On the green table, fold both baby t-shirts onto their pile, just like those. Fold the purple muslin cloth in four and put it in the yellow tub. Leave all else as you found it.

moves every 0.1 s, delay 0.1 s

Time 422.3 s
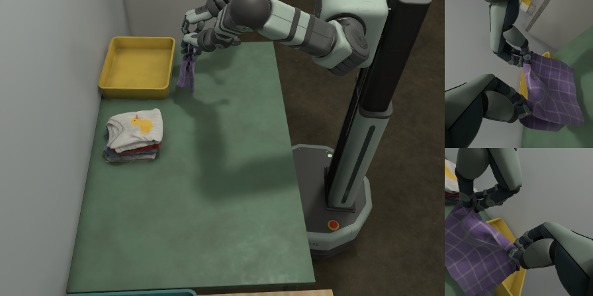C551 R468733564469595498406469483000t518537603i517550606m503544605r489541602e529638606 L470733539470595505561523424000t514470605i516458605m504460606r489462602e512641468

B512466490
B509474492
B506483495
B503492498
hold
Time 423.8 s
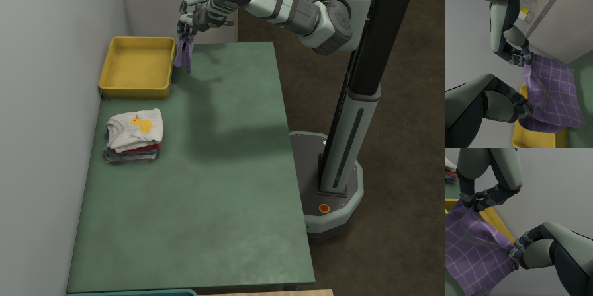C551 R466733586469595499406469487000t518537603i517550606m503544605r489541602e529638627 L466733561470595506558523422000t514470605i516458605m504460606r489462602e506642489

R501498500e509507501 Le508507497
Re511508502 Le509508497
Re511509502 Le509509496
Re511509501 L502499499e509509496
Re510509501 Le508509497
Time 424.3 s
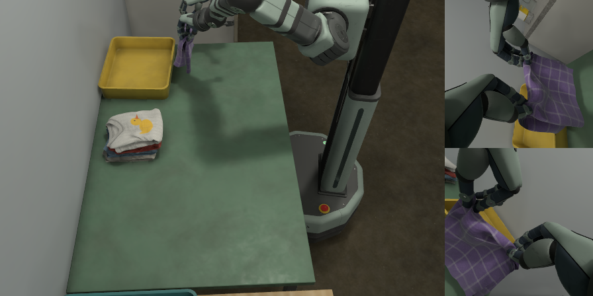C551 R466732586469595499406469487000t518537603i517550606m503544605r489541602e534642627 L466733561470595506558523422000t514470605i516458605m504460606r489462602e511645487

R502500500e508509501 Le507508498
Re506507501 Le505507498
R501500500 L501500500
hold
hold
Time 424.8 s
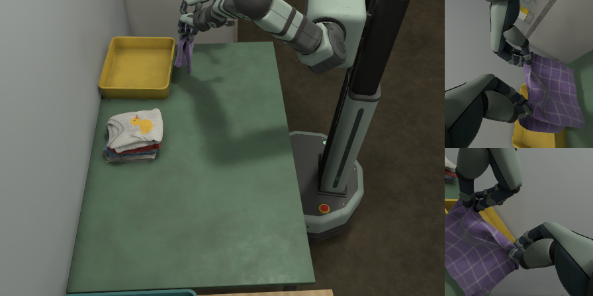C551 R466732586469595499406469487000t518537603i517550606m503544605r489541602e539645628 L466733561470595506558523422000t514470605i516458605m504460606r489462602e515648486

hold
hold
hold
hold
hold
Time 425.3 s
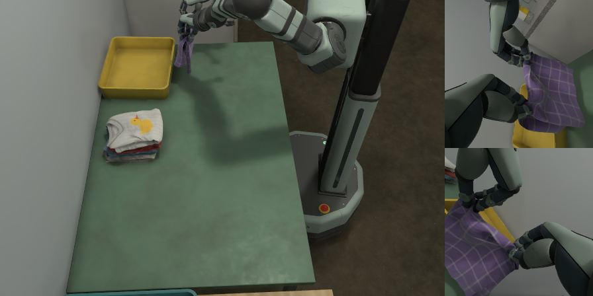C551 R466732586469595499406469487000t518537603i517550606m503544605r489541602e539645628 L466733561470595506558523422000t514470605i516458605m504460606r489462602e514648486

hold
hold
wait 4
R501499500 L500499500
R500496500 L499496500
R498491500500500501500 L498492499500500501500
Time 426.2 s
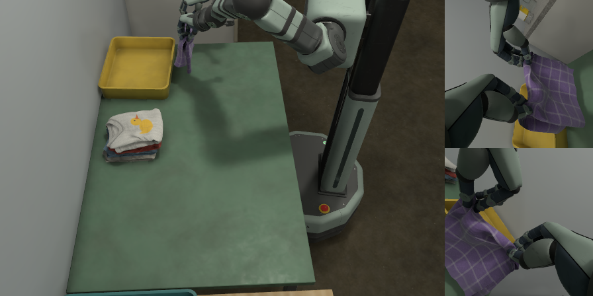C551 R466732586469595499406469487000t518537603i517550606m503544605r489541602e539645628 L466732561470595506558523422000t514470605i516458605m504460606r489462602e514648486

R495486499500500502500 L496486499500500502500
R493483499500501503500 L493482499500500503500
R490482500500501504500 L490481500500501504500
R488483500500501504500 L487483499500501504500
R486488500500500504500 L485488499500500505500
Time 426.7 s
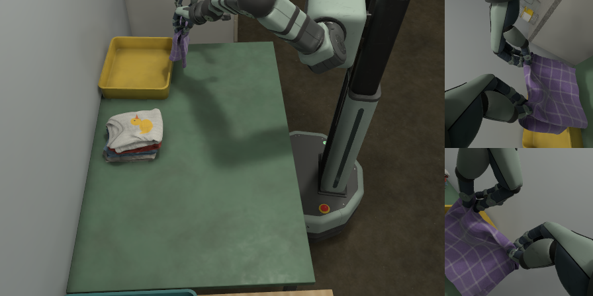C551 R461725586465593499407465487000t518537603i517550606m503544605r489541602e541643627 L462725561465594506556526422000t514470605i516458605m504460606r489462602e517646485

R484493499500500505500 L483493499500500505500
R481496499500501506500 L481496499500501506500
R479496499500501506500 L479497499500501506500
R479497499500500506500 L478497498500500506500
R478497499500500507500 L478497499500500507500
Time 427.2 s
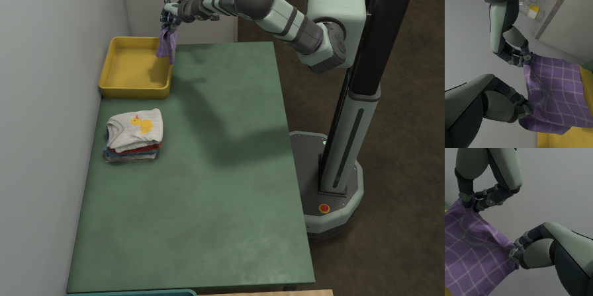C551 R449721585455589500411455488000t518537603i517550606m503544605r489541602e536646625 L449721560455589507552532421000t514470605i516458605m504460606r489462602e515648485

R477498499500501507500 L477498499500500507500
R477498500500501507500 L476498499500501507500e490514502
R477499499500500507500 L476499498500501507500
R477499499500500507500 L477499498500500507500
R478499499500501507500 L478500499500500506500
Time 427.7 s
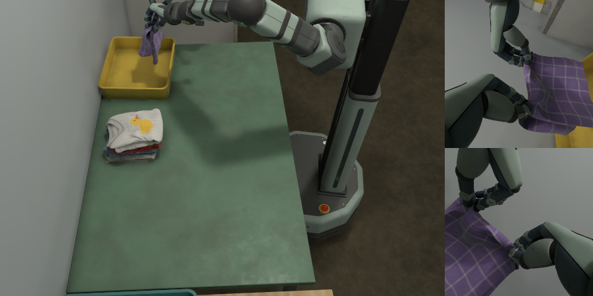C551 R436721584444583500417445489000t518537603i517550606m503544605r489541602e530652622 L436721560445583507547538421000t514470605i516458605m504460606r489462602e510653486

R479501499500501506500 L478501499500500506500
R479503499500500506500 L478503499500500506500
R478504500500500506500 L478504499501500506500
R478506500500500507500 L478506499501500506500m500506497
R478507499500500506500 L479507499500500507500
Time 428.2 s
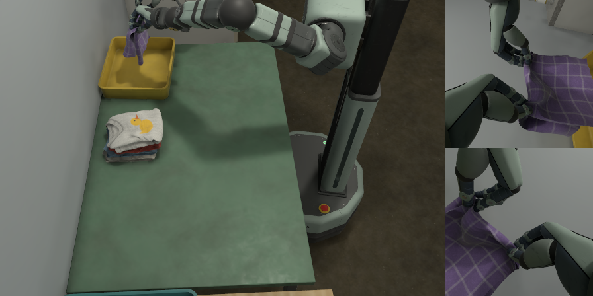C551 R425722584436577500423437489000t518537603i517550606m503544605r489541602e525657619 L424722559437577507543543421000t514470605i516458605m504460606r489462602e506658489

R479508499500500506500 L479508499500500506500
R479508499500500506500 L479509498500500506500
R480510499500500506500 L480510499500500506500
R480510500500500505500 L481510499500500505500
R481510500500500505500 L481510499500500504500
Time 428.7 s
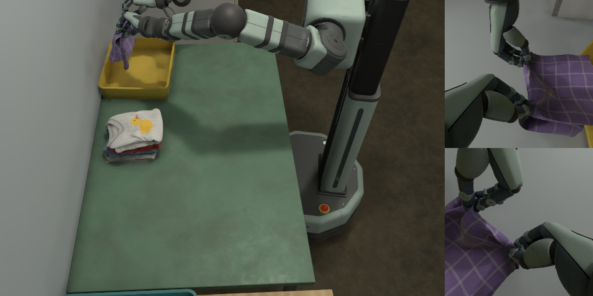C551 R413728583429570500430429489000t518537603i517550606m503544605r489541602e518668614 L412728559429570507538547421000t514470605i516458605m503460606r489462602e501667493

R482511500500500504500 L482511499501500504500
R482512501500500504500 L482513499501500504500
R483513500500500504500 L483514499500500504500
R485513500500500504500 L485514499500500503500
R488512500 L488512500500500503500
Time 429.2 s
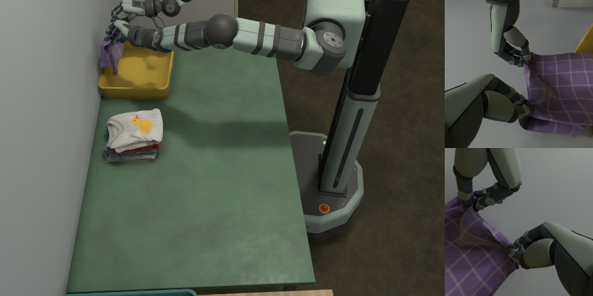C551 R401735583423564500436424489000t518537603i517550606m503544605r489541602e512685608 L401735558424565508535550421000t514470605i516458605m503460605r489462602e496681498

R492509501500500502500 L492509499
R496506501 L495506500
R499503501 L498503500500500501500
hold
hold
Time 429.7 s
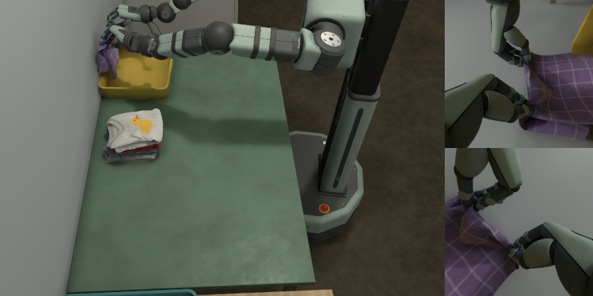C551 R398739583423563500437423489000t518537603i517550606m503544605r489541602e511692605 L397739558423563508534551421000t514470605i516458605m503460605r489462602e495686500

hold
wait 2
R502498502 L502498499
hold
L502498499
hold
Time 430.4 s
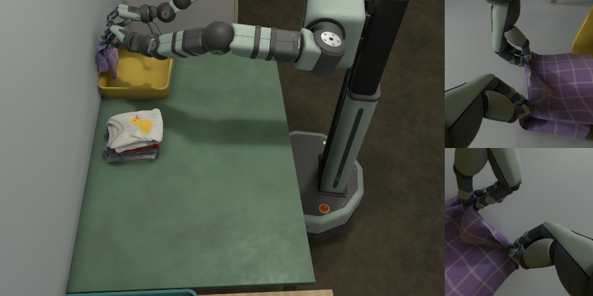C551 R398738583422563500437423489000t518537603i517550606m503544605r489541602e511692606 L398738558423563508534551421000t514470605i516458605m503460605r489462602e495686500

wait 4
R504500501 L503501499
R505503500500501500500 L504503499
R506506500500501499500 L505506499500500499500
R508508500500500498500 L507509499500500498500
R509509500500500498500 L509510499500500497500e499506496
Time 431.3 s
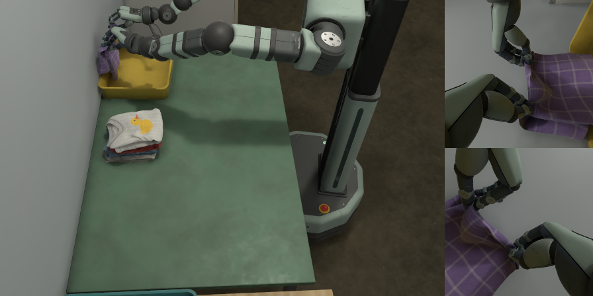C551 R399741583423564501436424489000t518537603i517550606m503544605r489541602e511692606 L399740558424564508534551421000t514470605i516458605m503460606r489462602e495686500

R511510500500501497500 L510510499499500497500
R512510499500501496500 L511510498499501496500
R512508500499500495500 L512508498500501495500
R513507500499500494500 L513508499500500494500
R514507500500500493500 L514508500499500494500
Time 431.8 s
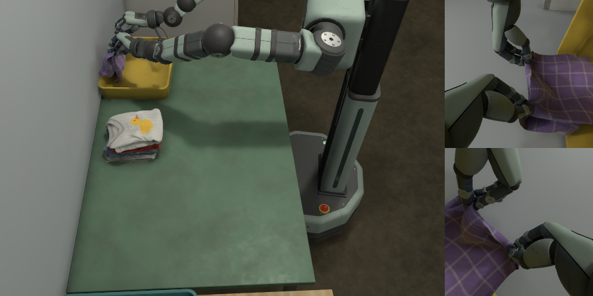C551 R405746582428569501431428490000t518537603i517550606m503544605r489541602e511689607 L404746557429570509537548421000t514470605i516458605m503460606r489462602e495686497

R515507500500500493500e501495508 L515507500499500493500
R514506501500500493500 L514506500500500492500
R514507501499500492500 L514507500500500492500
R513507500499500492500 L513508500500500492500
R512507500500500492500 L512507499500500492500
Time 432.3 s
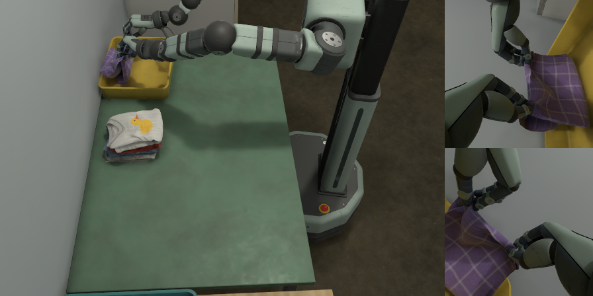C551 R412751582438578501422438490000t518537603i517550606m503544605r489541602e512684611 L411751557439579508543542420000t514470605i516458605m503460606r489462602e496683495

R512508500500500491500 L512507499499500492500
R512508500500500491500 L512508500499500491500
R511507501500500491500 L512508500499500491500
R511507501499500491500 L511508500500500491500
R511508500499500491500 L511508500500500491500
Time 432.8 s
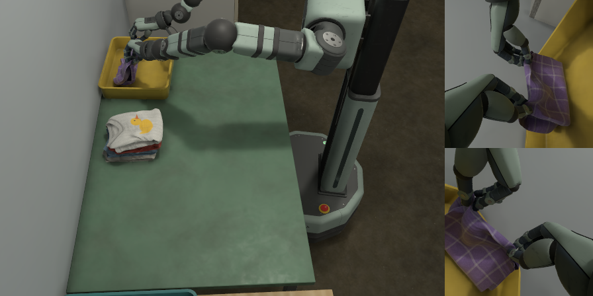C551 R418756582453588500412453490000t518537603i517550606m503544605r489541602e513681613 L418756557453588508550533420000t514470605i516458605m503460606r489462602e496681495

R511508500500500491500 L511508499499500491500
R510508500500500491500 L510508500499500491500
R510508500500500491500 L510509500500500491500
R511509500500500491500 L511509500500500491500
R511509500500500491500 L510509499500500491500
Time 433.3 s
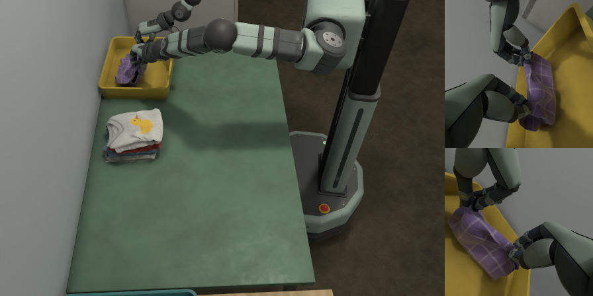C551 R424761582468595500406468490000t518537603i517550606m503544605r489541602e513680613 L423761557469595507555524420000t514470605i516458605m503460606r489462602e496681495

R510509500499500490500 L510509499500500491500
R510509500499501490500 L510510499499500490500
R509510500500500491500 L510510500499500490500
R509510500500500491500 L509510500500500490500
R509510500500500490500 L508509499500500491500
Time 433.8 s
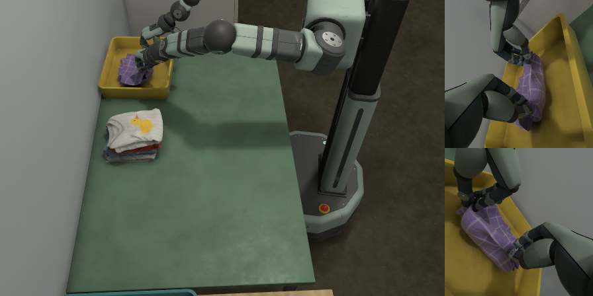C551 R429767582485599500402485490000t518537603i517550606m503544605r489541602e513681611 L428767557486599507559514420000t514470605i516458605m503460606r489462602e496683496

R508509500499500490500 L508510499500500491500
R507509500499500491500 L507509500500500491500
R506508501500500492500 L507508500499500491500
R506507501500500493500 L506507500499501493500
R505505500500500494500 L505505500500500495500
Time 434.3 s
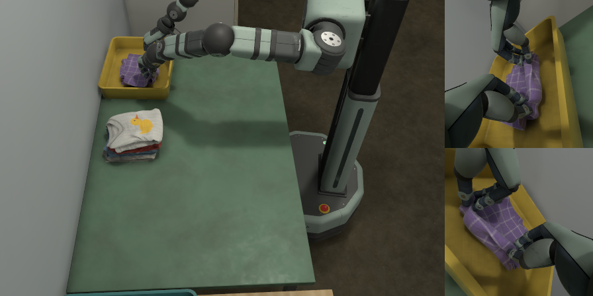C551 R433772582501600499401501490000t518537603i517550606m503544605r489541602e512684609 L432772557502600506560503420000t514470605i516458605m503460606r489462602e495687498

R504503500500500496500 L503503500500500496500
L502501500
R502500501 L502500500
hold
hold
R501500501500500499500 L501501500500500499500
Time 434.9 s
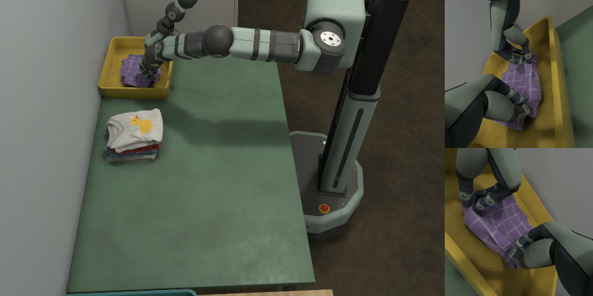C551 R433773582505600499401505490000t518537603i517550606m503544605r489541602e512685609 L433773557506600506560501420000t514470605i516458605m503460606r489462602e495688499

R501502501500500498500 L502502500500500498500
R502503501500501498500 L502503500500500498500
R502503501500501498500 L502503500500500498500
R502503501500500498500 L502503501500500498500
R502502501500500498500 L502502501500500498500
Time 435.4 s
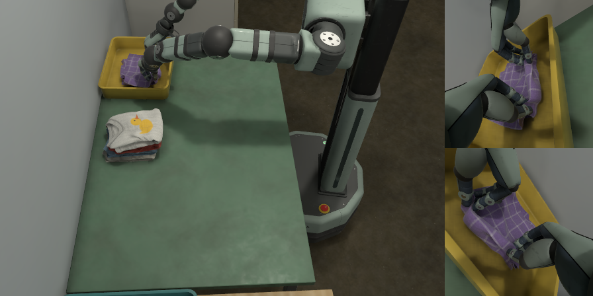C551 R434774582508600499401508491000t518537603i517550606m503544605r489541602e511686608 L433774557509599506560500420000t514470605i516458605m503460606r489462602e494690500

R502501501500500498500 L502501500
hold
R501499500
hold
hold
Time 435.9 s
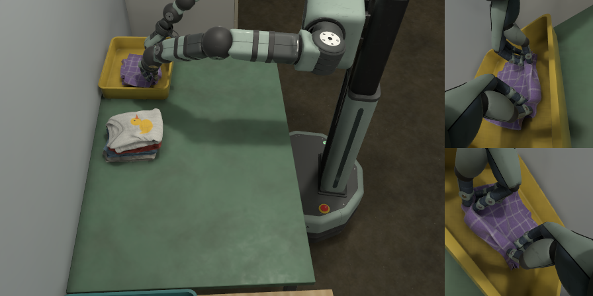C551 R434775582511599499401511490000t518537603i517550606m503544605r489541602e511687607 L433775557511599506560499420000t514470605i516458605m503460606r489462602e494691500

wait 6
Rt496506497i500492497m500500499r500504500 Lt500485494i501508497m500501498r500496501
R501500500t495493500i501502499m500509500r499512501 Lt499499498i502493501m500490500r498485502
Rt495482502i501510500m500514501r499522501 Lt499510499i501484500m500484500r498478501
Rt495480502i501513500m501512500r500516500 Lt498514500i500483500m501480501r499481499
R502499500m500511500r501508499 Lt499514501i499485500m501486500r501488499
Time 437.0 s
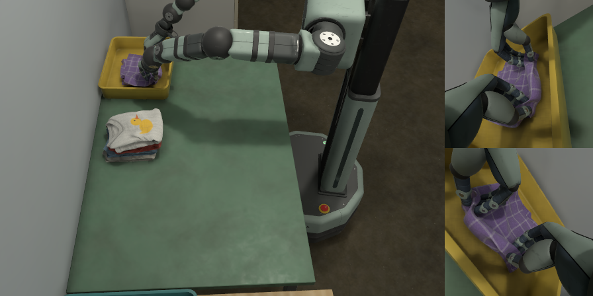C551 R434775582511599499401511490014t514527604i518554605m503554605r488556603e511688607 L433775557511599506560498420011t513473604i518449606m503449606r487446604e494691500

Rt499493500i500505500m500506500r501504499 Lt500507500i500492499r502495499
Rt500498500 Lm500498499
Rr500502500
hold
hold
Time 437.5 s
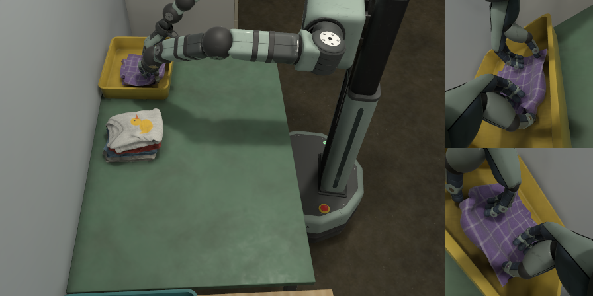C551 R434775582511599499401511490032t512517605i518562605m503562605r489562602e511688607 L433775557511599506560499420032t513483604i518438605m504438605r489438602e494691500

L501499500
R501499501
L501499500
R501499500
R501499500 L501499500
R501499500 L501499500
R501498500 L500498500
R501497500 L500497500
R501495500500500501500 L501495500
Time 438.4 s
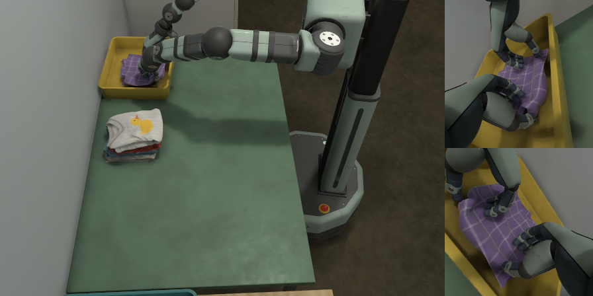C551 R433775582511599499401511490032t512517605i518562605m503562605r489562602e511688606 L432775557511599506560499420032t513483604i518438605m504438605r489438602e494691500

R501494500 L501494500
R501493501500500501500 L501493500500500501500
R501493501500500502500 L501493500
R501492500 L501492500500500502500
R501490500500500502500 L502490499500500503500
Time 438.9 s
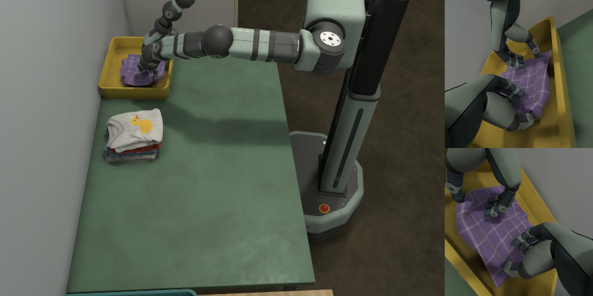C551 R433773582509600499401509490032t512517605i518562605m503562605r489562602e512686607 L432772557510599506560499420032t513483604i518438605m504438605r489438602e494689500

R501488500500500503500 L502488498500500503500
R502486500500500504500 L502486498500500504500
R503485500500500505500 L501485497500500505500
R502484500500500505500 L502484497500500505500e501492493
R502483501500500505500 L503483496500500505500e502491491
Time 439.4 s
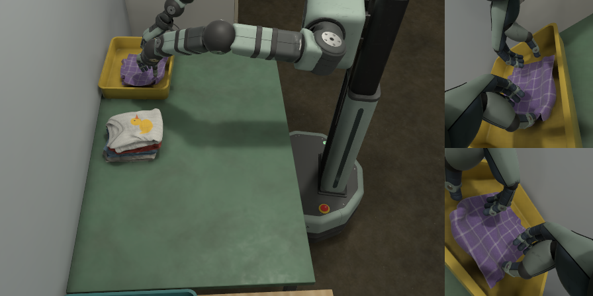C551 R433767582503600499401503490032t512517605i518562605m503562605r489562602e513680609 L432766556503600506560503420032t513483604i518438605m504438605r489438602e496683497

R503482501500500505500 L504482495500500505500
R505481502500500506500 L505482494500500506500
R507481503500500506500 L506480493500500506500
R508479503500500507500 L508479492500500506500
R508479503500500507500 L508478492500500507500
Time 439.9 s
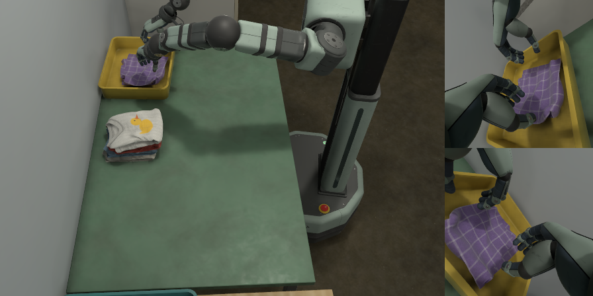C551 R434756583492600499401492490032t512517605i518562605m503562605r489562602e517670614 L433756553492599506559510420032t513483604i518438605m504438605r489438602e499673489

R506485502e505493509 L507485494500500505500
R503494501500500502500
R501500501
L500500501
hold
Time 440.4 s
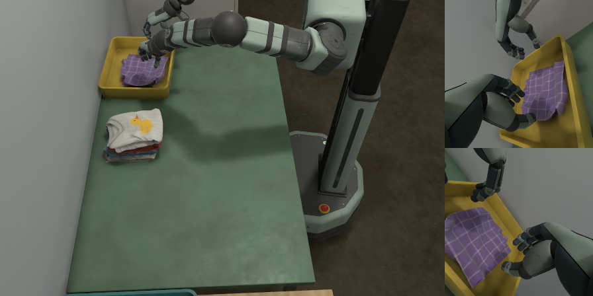C551 R435752583486599499401486491032t512517605i518562605m503562605r489562602e518668617 L435751551487599506559513420032t513483604i518438605m504438605r489438602e501669487

hold
R502498500
hold
hold
hold
R502503500e499506498 L501503501e498507501
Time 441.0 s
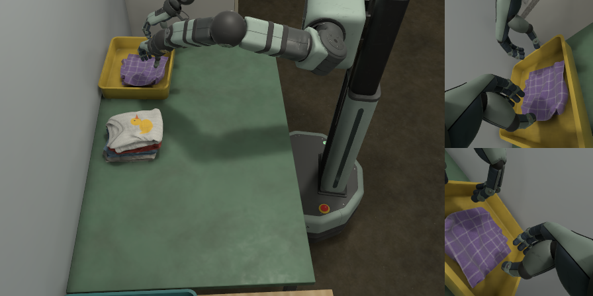C551 R435751583486599499401486491032t512517605i518562605m503562605r489562602e519667617 L435751551487599506559513420032t513483604i518438605m504438605r489438602e501669487

R502511500e499513498 L501510501e498515501
R501519500e498521499 L501519500e498522501
R500523500e498525499 L501523500e498524502
R501522501e498525499 L501522500e499524502
R502518500e500522499 L501517500e500522501
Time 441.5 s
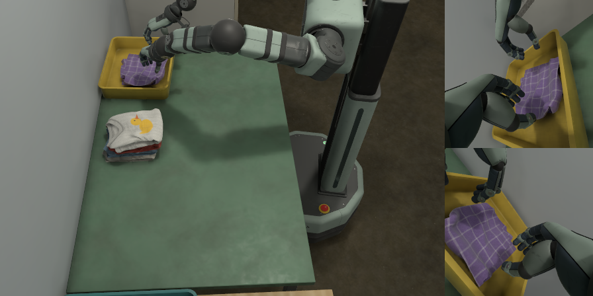C551 R435759583486599499401486491032t512517605i518562605m503562605r489562602e518674617 L435759551487599506559513420032t513483604i518438605m504438605r489438602e500677487

R502509500e500515499 L502509500e500514501
L502502500
hold
hold
hold
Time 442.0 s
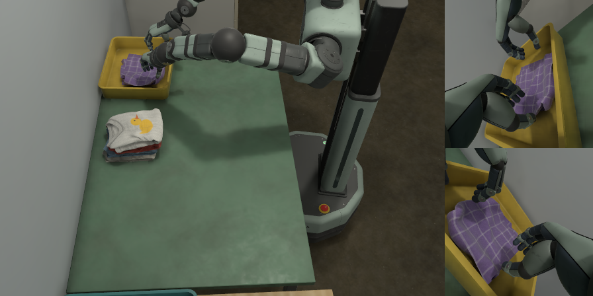C551 R436764583486599499401486490032t512517605i518562605m503562605r489562602e519680617 L435763551487599506559513420032t513483604i518438605m504438605r489438602e501682487

hold
Rt505502500i500504500m500501500
Rt526514498i501516500m500510502r500505501
Rt542532487i503541491m500537500r499516501
Rt540548473i504549481m500553490r497543493
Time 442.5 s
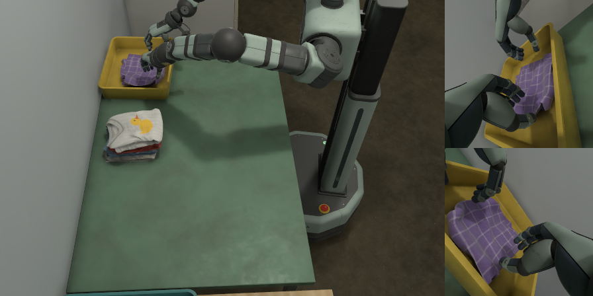C551 R436764583486599499401486490034t527523605i518571606m503567606r489565603e519680617 L435764551487599506559513420032t513483604i518438605m504438605r489438602e501682487

Rt517555462i503538480m501554480r496552481
Rt493545467i502519486r497537483
Rt489525481m501509493r499517488
Rt492509494i501503497m500499500r500507493
Rt497497505i501495505m500473515r500494505
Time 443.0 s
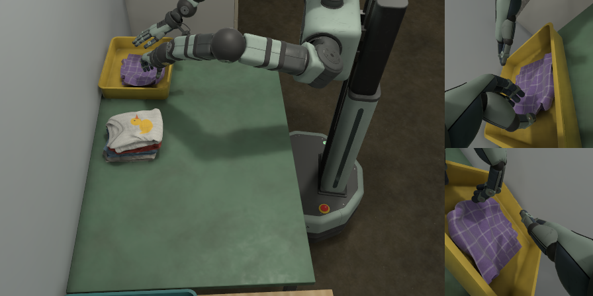C551 R436764583486599499401486490023t551584564i522617586m504624591r486617587e519680617 L435764551487599506559513420032t513483604i518438605m504438605r489438602e501682487

Rt493490512i502487511m500429507r503452515
Rt485485514i502481514m501413473r505417494
Rt481485510i501480512m501437450r506424460
Rt485491505r503459448
Rt492497499
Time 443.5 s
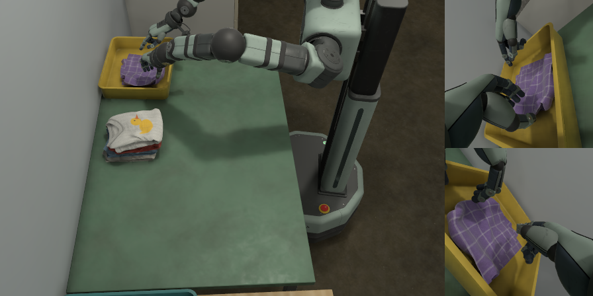C551 R436764583486599499401486490000t533570579i524597600m505533566r491533571e519680617 L435764551487599506559513420032t513483604i518438605m504438605r489438602e501682487

Rt497498499m500501494
Rt499497500m500500498 Li500499500r500501500
R498499501501500500500t501496501 Lt500496500i500502500m500503500r500504500
R494500503501499500500t500498501 Lt500495500i500504500m500505500r500505500
R488501504502499501500 L501499500500501499500r500505500
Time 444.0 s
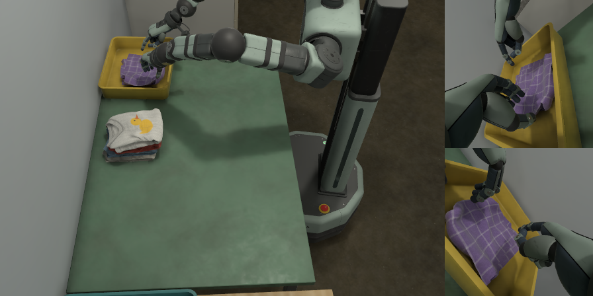C551 R435764584486599500401486490000t528566579i524593602m505534554r492532549e518680616 L435764551487599506559513420030t513481604i518438605m504440605r489440602e501682487

R482502505503498501500 L501499501500502499500t500496500i500504500m500505500r500505500
R477503506503498501500 L501500501499503499500t500496500i500503500m500505500r500505500
R475504507503498502500 L501501501499504498500i500504500m500505500r500506500
R476505507504498502500 L501501502499505498500t500497500m500505500r500506500
R479506506504498502500 L501500502499506498500t500497500i500504500m500505500r500506500
